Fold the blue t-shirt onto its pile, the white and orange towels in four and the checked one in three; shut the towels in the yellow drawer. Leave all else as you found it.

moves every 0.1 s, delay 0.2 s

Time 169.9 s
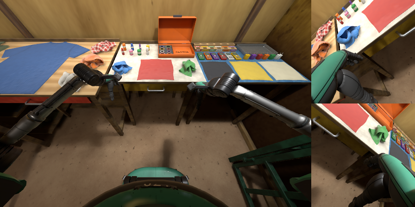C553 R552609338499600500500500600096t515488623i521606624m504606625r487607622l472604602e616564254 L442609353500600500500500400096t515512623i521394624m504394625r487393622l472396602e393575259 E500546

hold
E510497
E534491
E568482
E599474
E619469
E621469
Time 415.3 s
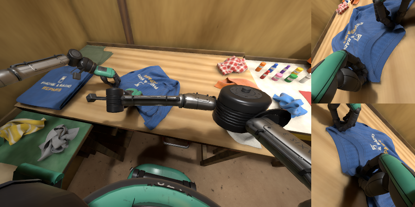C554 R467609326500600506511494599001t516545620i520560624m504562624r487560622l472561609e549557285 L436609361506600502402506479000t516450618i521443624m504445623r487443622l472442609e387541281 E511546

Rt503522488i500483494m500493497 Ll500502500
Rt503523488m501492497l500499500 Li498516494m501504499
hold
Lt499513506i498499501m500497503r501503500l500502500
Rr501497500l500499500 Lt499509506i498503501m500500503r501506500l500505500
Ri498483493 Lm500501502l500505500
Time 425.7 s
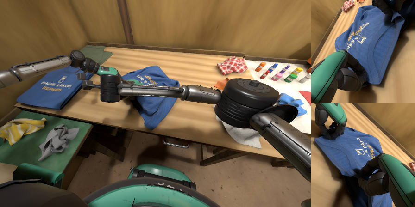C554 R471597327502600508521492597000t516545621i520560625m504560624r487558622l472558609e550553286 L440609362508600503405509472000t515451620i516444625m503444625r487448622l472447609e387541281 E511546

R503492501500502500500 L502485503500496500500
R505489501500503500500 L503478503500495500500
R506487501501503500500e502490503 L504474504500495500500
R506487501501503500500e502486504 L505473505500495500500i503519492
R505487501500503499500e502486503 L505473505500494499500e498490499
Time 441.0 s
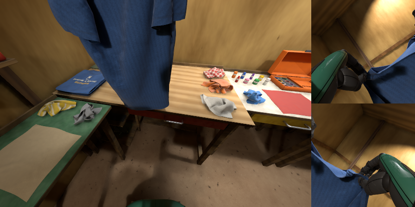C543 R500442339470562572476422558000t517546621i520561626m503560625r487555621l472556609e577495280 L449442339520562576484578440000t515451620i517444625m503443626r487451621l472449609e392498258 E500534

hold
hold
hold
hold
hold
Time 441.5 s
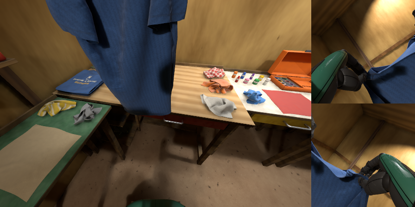C543 R500442339470562572476422558000t517546621i520561626m503560625r487555621l472556609e577495280 L449442339520562576484578440000t515451620i517444625m503443626r487451621l472449609e392498258 E500534

hold
hold
hold
hold
hold
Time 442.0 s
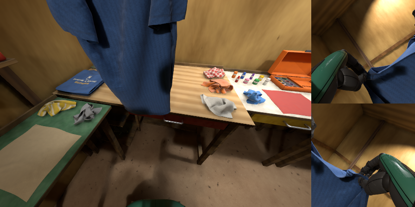C543 R500442339470562572476422558000t517546621i520561626m503560625r487555621l472556609e577495280 L449442339520562576484578440000t515451620i517444625m503443626r487451621l472449609e392498258 E500534

hold
hold
hold
hold
hold
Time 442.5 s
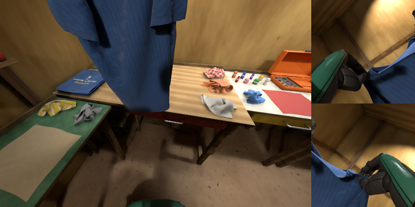C543 R500442339470562572476422558000t517546621i520561626m503560625r487555621l472556609e577495280 L449442339520562576484578440000t515451620i517444625m503443626r487451621l472449609e392498258 E500534

hold
hold
hold
hold
hold
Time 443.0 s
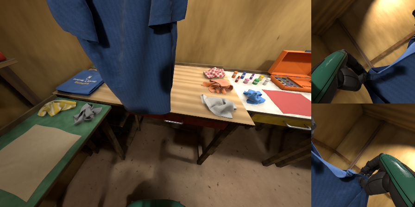C543 R500442339470562572476422558000t517546621i520561626m503560625r487555621l472556609e577495280 L449442339520562576484578440000t515451620i517444625m503443626r487451621l472449609e392498258 E500534

hold
hold
hold
hold
hold
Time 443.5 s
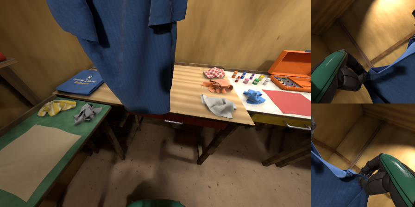C543 R500442339470562572476422558000t517546621i520561626m503560625r487555621l472556609e577495280 L449442339520562576484578440000t515451620i517444625m503443626r487451621l472449609e392498258 E500534

hold
hold
hold
hold
hold
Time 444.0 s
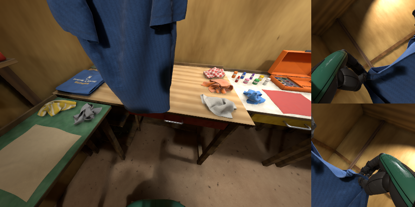C543 R500442339470562572476422558000t517546621i520561626m503560625r487555621l472556609e577495280 L449442339520562576484578440000t515451620i517444625m503443626r487451621l472449609e392498258 E500534

hold
hold
hold
hold
hold
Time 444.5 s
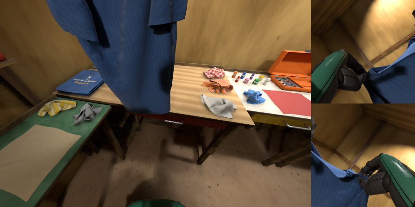C543 R500442339470562572476422558000t517546621i520561626m503560625r487555621l472556609e577495280 L449442339520562576484578440000t515451620i517444625m503443626r487451621l472449609e392498258 E500534

hold
R500504500 L500504501
R500509500499501500500 L501509502499501500500
R500517502498502500500 L501517505
R500523503498503499500 L501524507498501501500
R500529503498504499500 L501529509497502501500
R501531503497504499500 L502532509497502501500
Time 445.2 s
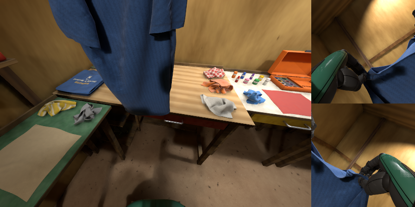C543 R500448340472563572477423559000t517546621i520561626m503560625r487555621l472556609e579496281 L449448341521563575483577439000t515451620i517444625m503443626r487451621l472449609e391501258 E500534

R501532504497504499500 L502533509497502501500
R500533504497504499500e509510502 L502533509497502501500e491513496
R500533503497504499500 L501533510497502501500e492512496
R501533503497504499500 L501533509497503501500e492513496
R501533503497504499500 L502533509497503501500
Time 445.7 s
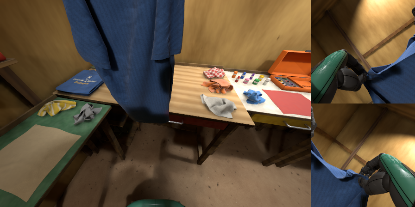C543 R500465342478567571481426564000t517546621i520561626m503560625r487555621l472556609e583503283 L450465346522568570479574436000t515451620i517444625m503443626r487451621l472449609e386508258 E500534

R500533504497504499500 L502533510497502500500
R500533504497504499500 L501533510497502500500
R500533503497504498500 L501533509497502501500
R500532503497503499500 L502533508497502501500
R501533503497503499500e504508501 L502533507497501501500
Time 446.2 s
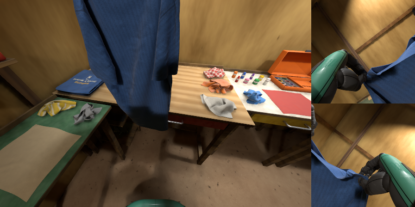C543 R501484344484571569485430569000t517546621i520561626m503560625r487555621l472556609e586509285 L451483351524571566476570433000t515451620i517444625m503443626r487451621l472449609e382515257 E500534

R501534504497502499500 L502533506498501501500
R501534503497501499500 L501534504497501501500
R501534503497500499500 L501534503497500501500e496507495
R501534504497500499500 L501534503497500501500e496505494
R501533504497500499500 L501534503497500501500
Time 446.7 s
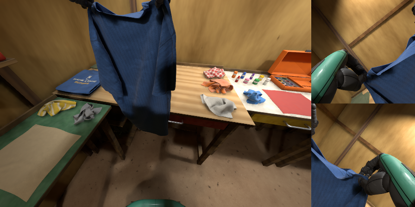C543 R501502345488575565486434573000t517546621i520561626m503560625r487555621l472556609e589516286 L452502355524575561473566430000t515451620i517444625m503443626r487451621l472449609e380521255 E500534

R500534503496500499500 L501534503497500501500
R500534503 L500535503497500501500
R501534504497500500500e507513499 L501534503497500501500
R501535504496500499500 L501534503497500501500
R501534503497500499500 L501533504497500502500
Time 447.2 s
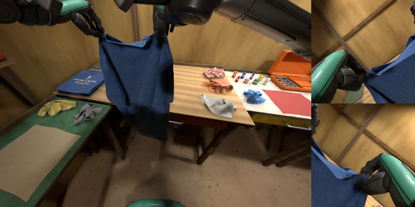C543 R501521347489578561485438577000t517546621i520561626m503560625r487555621l472556609e592524287 L452521357522579557472562426000t515451620i517444625m503443626r487451621l472449609e378526253 E500534

R501533504497500499500 L501534505497500502500
R502533506497500499500 L502533506498500501500
R503531511498500500500e503513499 L502531509498500500500
R503529515499499500500e504511498 L503529513499499501500
R505526519499499500500 L504526517
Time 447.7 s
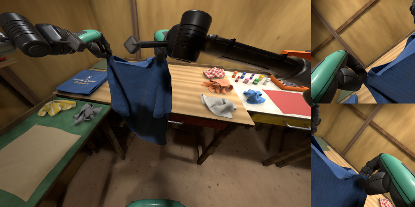C543 R502539350490582556485443580000t517546621i520561626m503560625r487555621l472556609e594532287 L453539360521582554471557423000t515451620i517444625m503443626r487451621l472449609e378530254 E500534

R506525521 L505525521500499500500
R506524524500499500500 L505524523500498500500
R506524525500498500500 L505524523500498500500e511504519
R506524524500498500500 L505524523e511504518
R506523524 L505523523500499500500
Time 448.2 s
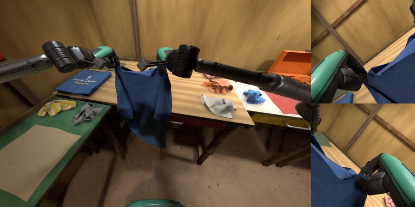C543 R505554361489583555483444581000t517546621i520561626m503560625r487555621l472556609e595538286 L455554370519583553472556422000t515451620i517444625m503443626r487451621l472449609e382533262 E500534

R506523525501499500500e497508501 L506522523500498500500
R506521526501498500500 L506521524501498500500
R506520526501498500500 L505520525502498500500
R507518528502499501500 L505519525503498499500
R507516529504499501500 L506516526503498499500
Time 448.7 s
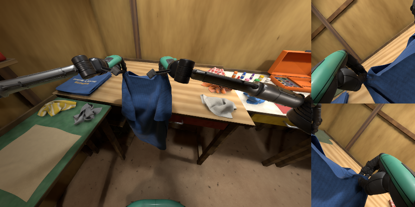C543 R508566375487583555481444580000t517546621i520561626m503560625r487555621l472556609e594544286 L458566383518583554474556422000t515451620i517444625m503443626r487451621l472449609e388537272 E500534

R507515530504498501500 L506515527503498499500
R507514530504498501500e491506504 L507513528504498499500
R508513530504498501500 L506514527504498499500
R507512528m501491496 L505512525504498499500
R506511525503499501500 L505511522
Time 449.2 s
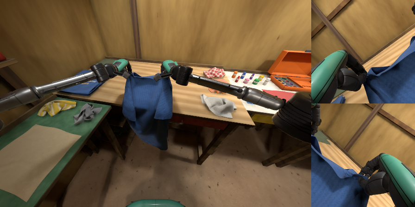C543 R511575391484579559479439576000t517546621i520561626m503560625r487555621l472556609e590549288 L462575398517579559478561424000t515451620i517444625m503443626r487451621l472449609e398544281 E500534

R504507518 L504508516502499500500
R503505510 L502505510502499500500
R502501504501500500500r500499500 L501501504
hold
R500499500 L500499500
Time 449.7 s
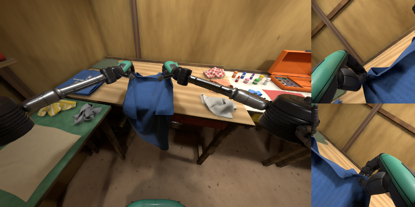C543 R513580402482577561479436574000t517546621i520561626m504560625r487555621l472556609e584552290 L463580407517577562480564426000t515451620i517444625m503443626r487451621l472449609e408550286 E500534

hold
hold
hold
B501501499
B504502499
B508503498
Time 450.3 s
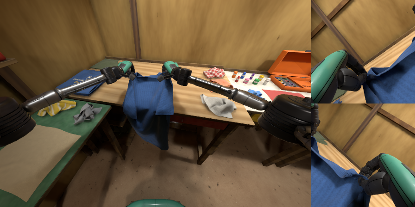C543 R513580402482577562479436574000t517546621i520561626m504560625r487554621l472556609e584552290 L464580408517577562480564426000t515451620i517444625m503443626r487451621l472449609e408551287 E500534

B512503496
B515505495
B518506494
B521507493
B523507493
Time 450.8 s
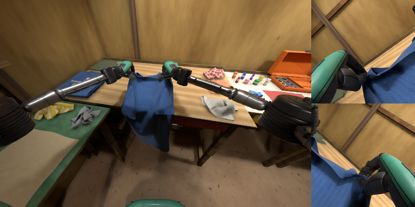C543 R513580402482577562479436574000t517546621i520561626m504560625r487554621l472556609e584552289 L463580408517577562480564426000t515451620i517444625m503443626r487451621l472449609e408551286 E500534

B526509492
B528510491
B531510490
B533510489
B534511489
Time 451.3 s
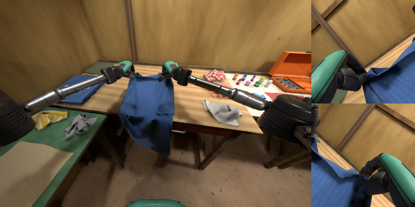C543 R513580402482577562479436574000t517546621i520561626m504560625r487554621l472556609e584552289 L464580408517577562480564426000t515451620i517444625m503443626r487451621l472449609e408551285 E500534

B535512488
B537512488
B538512488
B538513488
B539513487
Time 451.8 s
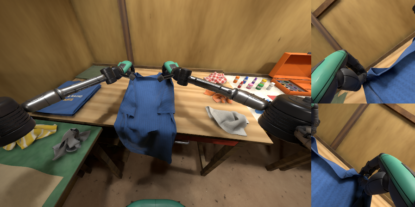C543 R513579402482577562479436573000t517546621i520561626m504560625r487554621l472556609e584552289 L464579408517577562480564426000t515451620i517444625m503443626r487451621l472449609e408551284 E500534

B539513487
B538512488
B537512488
B537512488
B536512488
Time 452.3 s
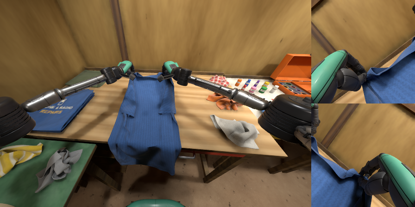C543 R513580402482577562479436574000t517546621i520561626m504560625r487554621l472556609e584552288 L464580408517577562480564426000t515451620i517444625m503443626r487451621l472449609e409551284 E500534

B534511489
B532511490
B531510490
B529509491
B526508492
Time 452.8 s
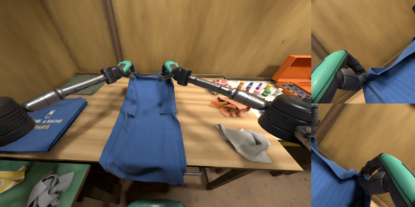C543 R513580402482577562479436574000t517546621i520561626m504560625r487554621l472556609e584552289 L464580408517577562480564426000t515451620i517444625m503443626r487451621l472449609e408551284 E500534

B523508493
B520507493
B517506494
B514505495
R501499499 B511504496
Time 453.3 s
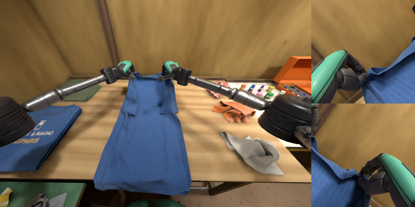C543 R513580402482577562479436574000t517546621i520561626m504560625r487554621l472556609e584552289 L464580408517577562480564426000t515451620i517444625m503443626r487451621l472449609e408551285 E500534

B508503498
B505501499
hold
hold
hold
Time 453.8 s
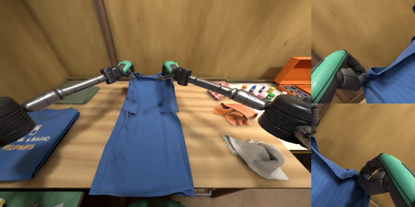C543 R513580402482577562479436574000t517546621i520561626m504560625r487554621l472556609e584552290 L464580408517577562480564426000t515451620i517444625m503443626r487451621l472449609e408551286 E500534

hold
hold
hold
hold
hold
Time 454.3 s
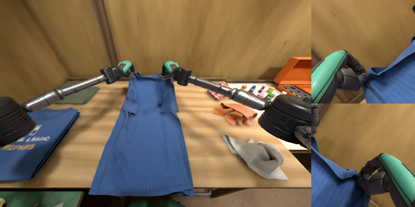C543 R513580402482577562479436574000t517546621i520561626m504560625r487554621l472556609e584552290 L464580408517577562480564426000t515451620i517444625m503443626r487451621l472449609e408551287 E500534

hold
E500512
E500531
E500547
E500544
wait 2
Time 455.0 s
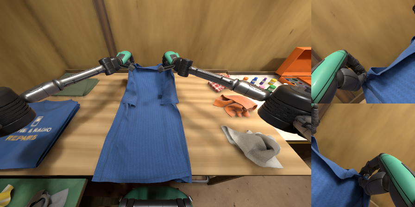C549 R513578403482577562479436574000t517546621i520561626m504560625r487554621l472556609e584550291 L463578409517577562480564426000t515451620i517444625m503443626r487451621l472449609e408549287 E500540

hold
hold
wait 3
R500503501 L500503500
R500506503501500500500 L500506502501500500500
R500512506502499501500 L500511504502499499500
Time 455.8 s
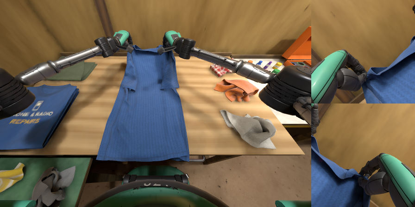C554 R513576404482577562479436574000t517546621i520561626m504560625r487554621l472556609e584548292 L463576410517577562480564426000t515451620i517444625m503443626r487451621l472449609e408547289 E500546

R501516509503499501500 L500516505503499499500
R501520511504500501500 L501520506504499499500
R500522511504499501500 L501521507504499499500
R500523511504499501500 L500523507504499499500
R501523512504499501500 L500522507505499499500
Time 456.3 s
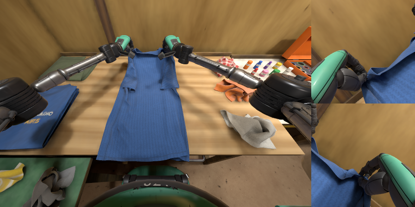C554 R513582408480574565479433571000t517546621i520561626m504560625r487554621l472556609e580555292 L464582412517574565482567428000t515451620i517444625m503443626r487451621l472449609e412555288 E500546

R501522512504499501500 L501522507505499499500
R501521511504499501500 L500522506504498499500
R500517509503500501500 L500518505503498500500
R500513506503500500500 L500513503502499500500
R500508505503500500500 L500509503502499500500
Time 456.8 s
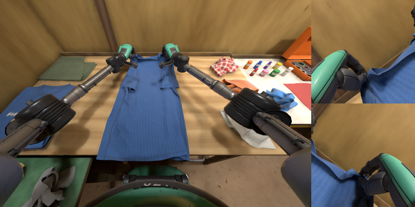C554 R513594415477569569479427565000t517546621i520561626m504560625r487554621l472556609e567567291 L464595416517569571484573433000t515451620i517444625m503443626r487451621l472449609e424570287 E500546

R502511504 L499508503502499500500
R502510503 L500508502502500500500
R500508501 L500505501
R500502501501500501500 L500503500501499500500
hold
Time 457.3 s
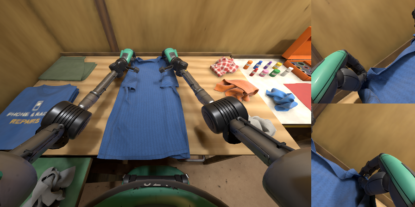C554 R514601418477567571479425563000t517546621i520561626m504560625r487554621l472556609e550572289 L464601418517566573485575435000t515451620i517444625m503443626r487451621l472449609e434575286 E500546

L500499500500500500500
R500499500
hold
hold
Lt504480489
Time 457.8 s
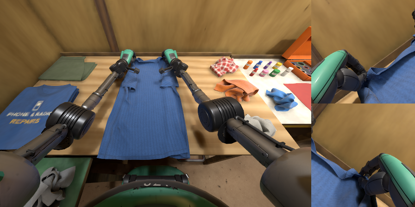C554 R513602418476566571479425563000t517546621i520561626m504560625r487554621l472556609e548571289 L464602418516566573485575436000t515451620i517444625m503443626r487451621l472449609e436575286 E500546

Rt501514493i500486495m500496498r500505501l500504501 Lt503489494i503514494m502505496r500494501l499495501
Rt499492501i501502499m500507500r500513501l499514501 Lt501511502i503496499m501491499r499482502l498485502
Rt498474503i501514499m500514500r501516500l500519500 Lt500529504i503482500m501483499r500478501l499478501
Rt498470503i500517499m500515500r501518499l500514500 Lt499533505i501484501r500478500l501478499
Rt499475502i500515500m500512500l501509499 Lt499526503i501483501m500486501r501488499
Rt500489500i500506500m500505500l501506499 Lt500511501r501493499l501492499
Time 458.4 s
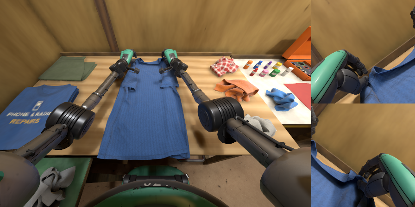C554 R513602418476566571479425563021t516533623i521567625m504569625r487567622l472571610e548571289 L464602418516566573485575436018t515466623i520435625m504432625r487433623l471432611e436575286 E500546

Rt500498500 Lm500497500
Ri500499500
hold
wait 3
R503496499499500499500 L499498498499500500500
R503494497 L499497495
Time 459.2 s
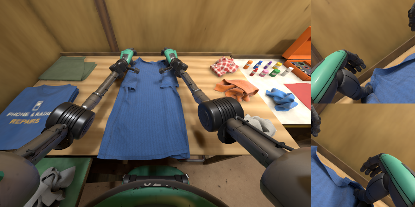C554 R513602418476566571479425563045t515517624i521577625m504577625r488577621l473579609e548571289 L464602418516566573485575436045t515484625i521423626m504424625r488423622l472420609e436575286 E500546

R502491495 L499495494498501500500
R501494493499499500500 L500496492
R501496492498499499500 L498495492498501501500
R501498491497499499500 L499497492497501501500
R503493488496498499500e538476507 L497492489496501501500e469481501
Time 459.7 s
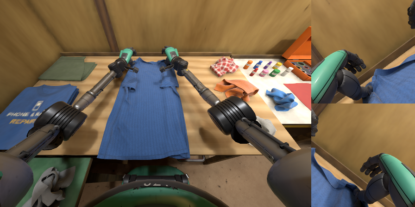C554 R514599416477567570478426563045t515517624i521577625m504577625r488577621l473579609e558572289 L463600416517568572485574434045t515484625i521423626m504423625r488423622l472420609e429575285 E500546

R505491484495498499500e541468506 L496489484495502501500e461474500
R508487480493496497500e541460505 L492485480493505502500e458463499
R509482478491494496500 L490482479491507503500
R510477479491493496500 L488478478491509503500
R511476479491492496500 L487476478490510503500
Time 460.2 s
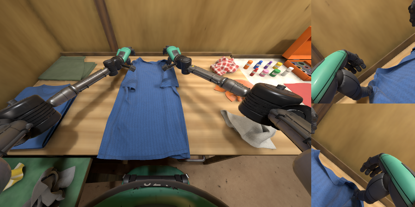C554 R516595408476573564474432568045t515517624i521577625m504577625r488577621l473579609e579558291 L461595408518573566480568429045t515484625i521423626m504423625r488423622l472420609e412564284 E500546

R511474478491491495500 L486475478490510503500
R512473477491491495500 L485474478491510504500
R512475477491491496500 L484475477491510504500
R513477476492492496500 L483476477492510504500
R514482476494492496500 L482480477494509504500
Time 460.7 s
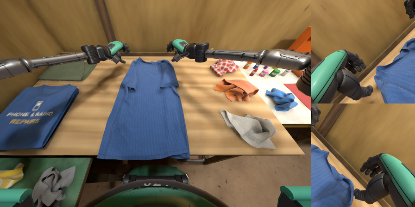C554 R522584396475584548460446574045t515517624i521577625m504577625r488577621l473579609e592530290 L455584396522584549464554424045t515484625i521423626m504423625r488423622l472420609e398532283 E500546

R513486477495492496500 L484485477495508503500e501464488
R513489476496492496500 L486488477495509503500e492481484
R514489474496491496500 L484489475495510504500e485492481
R516488472495490496500e509477482 L482489472495511505500e483496479
R517489472495490495500e515487481 L482490471495510505500e484498479
